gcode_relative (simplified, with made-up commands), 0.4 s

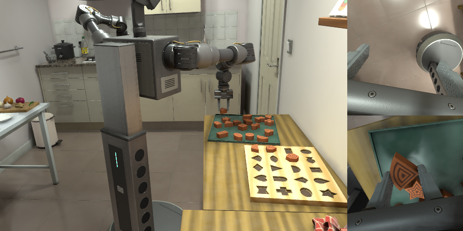R 552 -160 850, 0 0 -100, 55 -83 0, 40. L 371 517 1096, 0 0 -100, 0 -100 0, 110. Base. Camera -939 -1059 1433, 71 62 -34, 65 -76 -5

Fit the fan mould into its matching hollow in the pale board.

T1 G91 G1 X-30.1 Y-52.9 Z15.0 A0.0 B0.2 C-18.0 S31.6
